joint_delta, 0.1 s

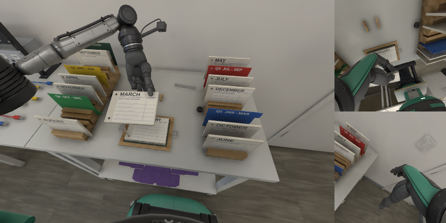R joints 116 105 -84 126 -93 76 -158, 404 -404 258, 1 1 -100, 100 0 1, 96, tips 15 -12 123, 21 106 124, 4 106 125, -13 107 122, -28 104 102. L joints 85 38 -75 79 117 -109 73, 423 107 164, -88 -42 -21, -19 -8 98, 2, tips 14 -38 125, 24 -54 125, 6 -57 125, -10 -43 56, -22 -42 51. Torso joints 223. Base. Head 8 45. Camera 144 11 464, 59 10 -80, 14 -99 -2

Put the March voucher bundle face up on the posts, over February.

R500500499500500499500500t500500500 L509432446406547484490498t503486495i499506498m500508496r500500500l501501501 B500500500 E500500
